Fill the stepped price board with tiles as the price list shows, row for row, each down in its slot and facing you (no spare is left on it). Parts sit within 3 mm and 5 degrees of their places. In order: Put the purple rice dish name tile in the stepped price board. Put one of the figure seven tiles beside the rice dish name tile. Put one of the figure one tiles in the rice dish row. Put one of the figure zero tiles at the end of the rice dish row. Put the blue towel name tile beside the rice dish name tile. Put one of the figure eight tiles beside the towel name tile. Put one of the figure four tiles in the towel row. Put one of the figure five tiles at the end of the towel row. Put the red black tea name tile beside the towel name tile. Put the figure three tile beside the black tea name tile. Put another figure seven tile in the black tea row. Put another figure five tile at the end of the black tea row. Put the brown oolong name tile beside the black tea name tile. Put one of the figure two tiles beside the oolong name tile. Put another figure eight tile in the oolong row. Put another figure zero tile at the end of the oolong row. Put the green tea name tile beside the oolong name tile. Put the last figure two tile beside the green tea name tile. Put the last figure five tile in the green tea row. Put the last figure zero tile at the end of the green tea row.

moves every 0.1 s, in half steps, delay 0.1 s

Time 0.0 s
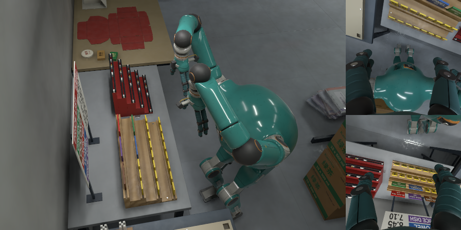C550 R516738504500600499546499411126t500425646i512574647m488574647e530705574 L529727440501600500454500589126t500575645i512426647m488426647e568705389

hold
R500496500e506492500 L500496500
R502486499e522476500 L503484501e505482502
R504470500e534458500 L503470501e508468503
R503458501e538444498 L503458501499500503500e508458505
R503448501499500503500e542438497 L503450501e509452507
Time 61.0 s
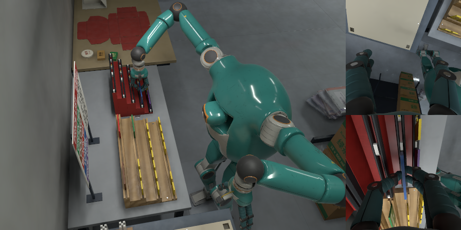C550 R467794548500600500598500518000t500491645i512508647m488509647e514704597 L558732353501600500457500590126t500575645i512426647m488426647e628695351

R500510500
R498510501
R498510501
R500510500
R500510500
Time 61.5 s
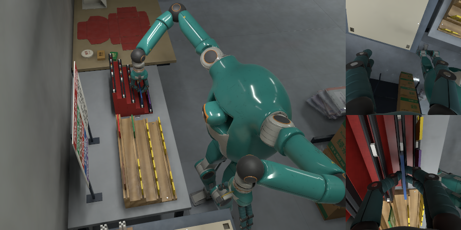C550 R467796548500600500598500518000t500491645i512509647m488509647e513705597 L558732353501600500457500590126t500575645i512426647m488426647e628695351

R498510501
R498510501
R500508500
R500504500
hold
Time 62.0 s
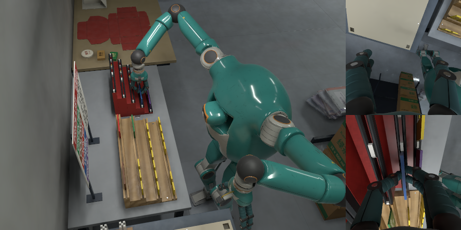C550 R466798548500600500598500518000t500492645i512509647m488509646e513705597 L558732353501600500457500590126t500575645i512426647m488426647e628695351

hold
R500500500
hold
hold
hold
R500500500
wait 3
Rt500512495i500490496m500491496
Rt500503499i500497499m500497499
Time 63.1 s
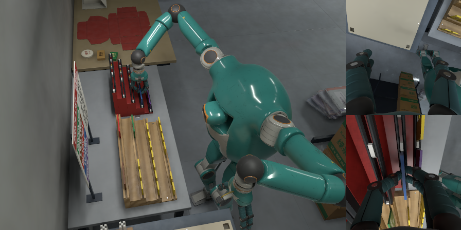C550 R466798548500600500598500518001t500491645i512509647m488509646e513705597 L558732353500600500457500590126t500575645i512426647m488426647e628695351

Rt500499500i500501500m500501500
Rt500498500i500502500m500502500
Rt500497500i500503500m500503500
Rt500496500i500505500m500504500
Rt500492499i500507499m500507500
Rt500494499m500505500
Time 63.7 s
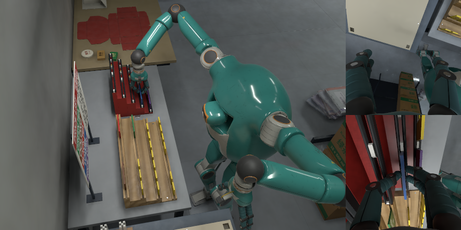C550 R466798548500600500598500518010t500486646i512513647m488513647e513705597 L558732353501600500457500590126t500575645i512426647m488426647e628695351

hold
Rt500499500
hold
hold
R500498500
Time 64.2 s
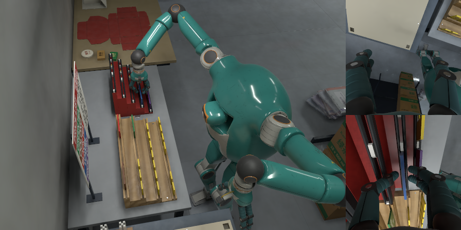C550 R466798548500600500598500518019t500481645i512518646m488518647e513705597 L558732353501600500457500590126t500575645i512426647m488426647e628695351

R500486500
R499470498
R504452494
R511442485
R521454471
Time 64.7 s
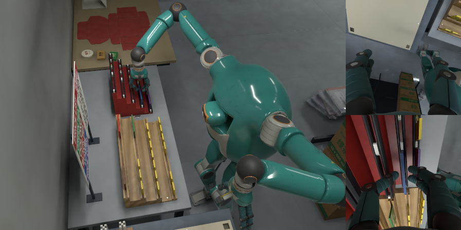C550 R467792548500600500598500518019t500481645i512518646m488518647e515703597 L558732353501600500457500590126t500575645i512426647m488426647e628695351

R529478457
R540508437500498500500
R548530424
R554540417
R556542417500500500500
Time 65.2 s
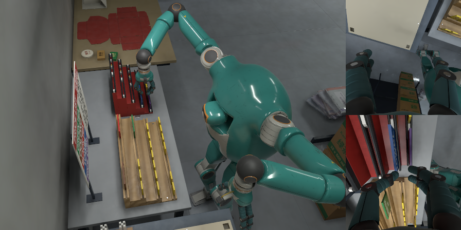C550 R476788534500600500598500519019t500481645i512518646m488518647e511705595 L558732353501600500457500590126t500575645i512426647m488426647e628695351

R557544414
R554544417e435556448
R548538428500500500500e443550447
R539532440
R526524462
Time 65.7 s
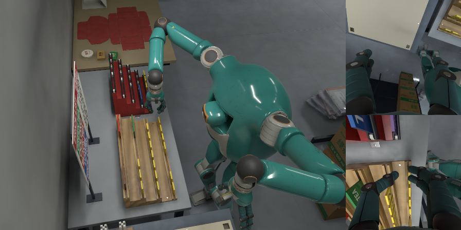C550 R490799512500600500598500519019t500481645i512518646m488518647e495719584 L558732353501600500457500590126t500575645i512426647m488426647e628695351

R511516483
R502508495
R502506499
hold
R500500500500498500500
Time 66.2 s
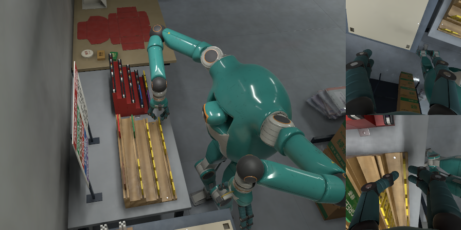C550 R494804507500600500598500519019t500481645i512518646m488518647e490725579 L558732353501600500457500590126t500575645i512426647m488426647e628695351

hold
hold
R502512499
R504526500t500504500i500496500m500496500
R503528501i500495500m500495500
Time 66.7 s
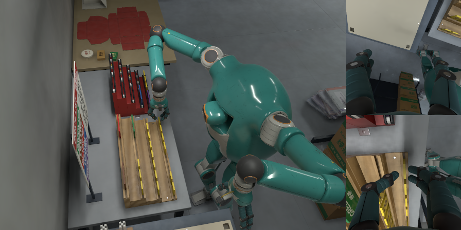C550 R494805507500600500598500520019t500482645i512518646m488518647e490726578 L558732353501600500457500590126t500575645i512426647m488426647e628695351

R500520500t500505500m500495500
R500512500t500504500i500495500m500495500
Rt500504500i500495500m500495500
R500500500t500504500i500495500m500495500
Rt500504500i500495500m500494500
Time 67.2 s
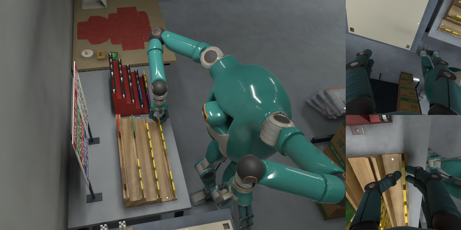C550 R495809507500600500598500520006t500488645i512511647m488511647e490728578 L558732353501600500457500590126t500575645i512426647m488426647e628695351

Rt500501500i500499500m500499500
Rt500506497i500495498m500495497
R500498500t500513494i500491496m500490495
R500486500t500517491i500487494m500487493
R498470501
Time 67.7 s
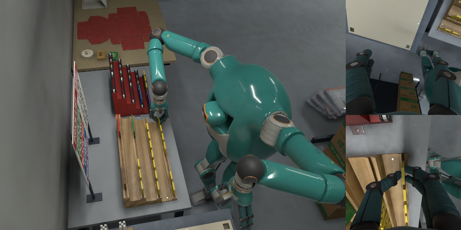C550 R495809507500600500598500520001t500490645i512509647m488508647e490727578 L558732353501600500457500590126t500575645i512426647m488426647e628695351

R494456511i500487494m500487494
R488452526
R474454550
R465458571
R457462585
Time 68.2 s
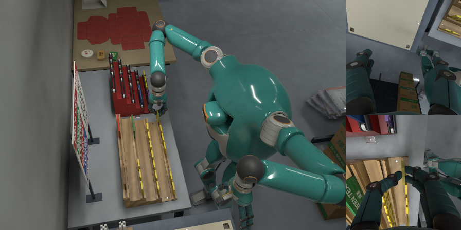C550 R492798513500600500598500520000t500491645i512508646m488508646e495719584 L558732353501600500457500590126t500575645i512426647m488426647e628695351

R455464590
R454464588
R456464587
R456464587
R454462588501500497500
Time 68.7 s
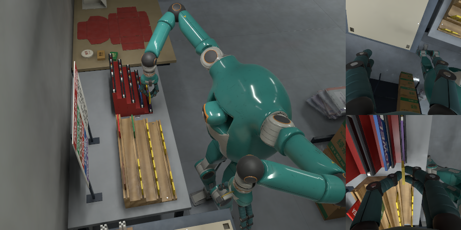C550 R480788536500600500598500519000t500491645i512508646m488508646e514703597 L558732353500600500457500590126t500575645i512426647m488426647e628695351

R454464588
R456466585
R459476582
R460490575
R469512559
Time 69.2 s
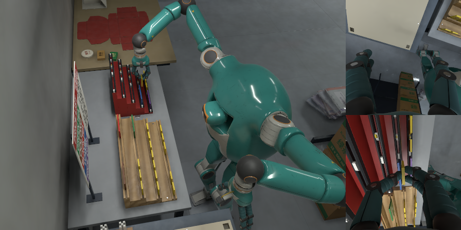C550 R466779561500600500598500519000t500491645i512508646m488508646e525695600 L558732353500600500457500590126t500575645i512426647m488426647e628695351

R479530540
R489548521
R495554508
R498542501
R500524500
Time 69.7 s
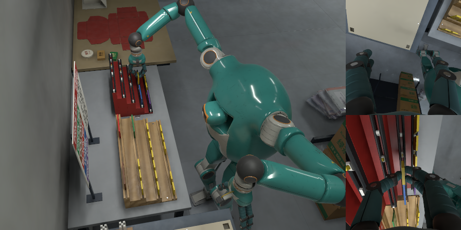C550 R462788569500600501598500519000t500491645i512508646m488508646e522698599 L558732353501600500457500590126t500575645i512426647m488426647e628695351

R500510500
hold
hold
R500502500498500501500
R502506499
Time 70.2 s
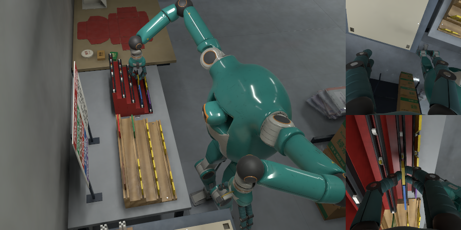C550 R462792569500600501598500519000t500491645i512508646m488508646e521699599 L558732353500600500457500590126t500575645i512426647m488426647e628695351

R502508499500498500500
R500510500500496500500
R500512500
R501512502
R500512500
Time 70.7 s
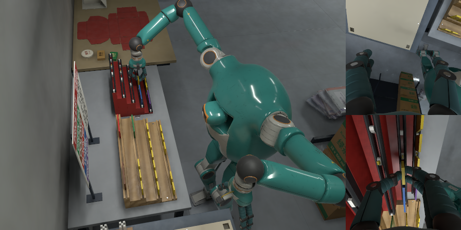C550 R462794569500600500598500521000t500491645i512508646m488508646e521699599 L558732353501600500457500590126t500575645i512426647m488426647e628695351

R500512500
R500512500
R499510498
R499510498
R497512499
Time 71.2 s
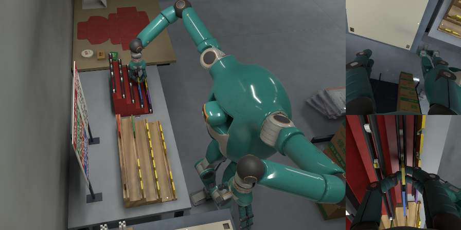C550 R462797569500600500598500521000t500491645i512508646m488508646e520700599 L558732353501600500457500590126t500575645i512426647m488426647e628695351

R499512498
R500512500
hold
R500502500
hold
hold
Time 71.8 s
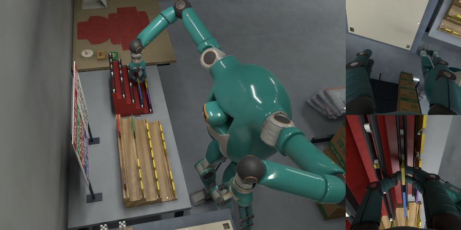C550 R462797569500600500598500521000t500491644i512508646m488508646e519701599 L558732353501600500457500590126t500575645i512426647m488426647e628695351

R500502500
hold
hold
Rt500508497i500493497m500494498
R502502499t500499500i500499500m500499500
Rt500499500i500501500m500501500
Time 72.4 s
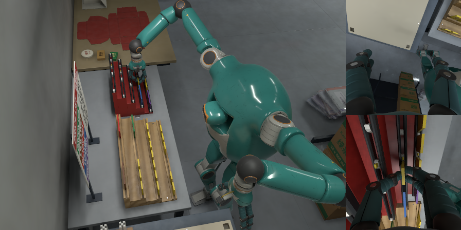C550 R462797569500600500598500521001t500490645i512509646m488508646e519701599 L558732353500600500457500590126t500575645i512426647m488426647e628695351

Rt500498500i500503500m500503500
Rt500497500i500504500m500504500
Rt500494500i500507500m500508500
Rm500506500
Rt500496500
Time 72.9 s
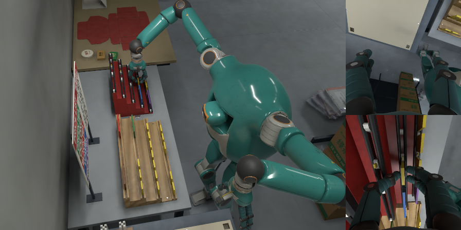C550 R462798569500600500598500521013t500485645i512514646m488514646e519701599 L558732353501600500457500590126t500575645i512426647m488426647e628695351

Rm500502500
hold
Ri500501500
hold
hold
